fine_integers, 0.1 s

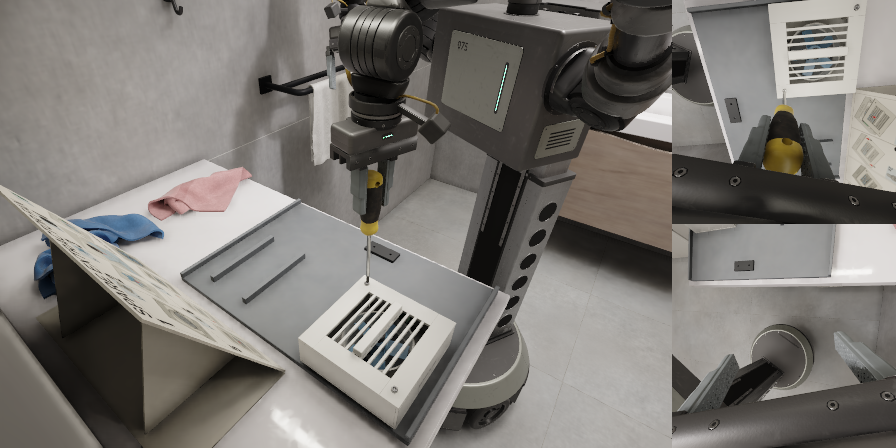R 354 -152 274, 14 41 -90, 70 -68 -20, 110. L 528 266 231, 0 0 -100, 98 19 0, 31. Base. Camera 758 675 527, -32 -74 -59, -92 39 0
35415,-15172,27357,-25703,-10292,-4089,11000,52839,26633,23109,-19976,-24207,-42,3139,0,0,0

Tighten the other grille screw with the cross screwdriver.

35356,-15162,27331,-25702,-10296,-4090,11000,52988,26773,23154,-12702,-28680,-25,2183,-2,-1,-1
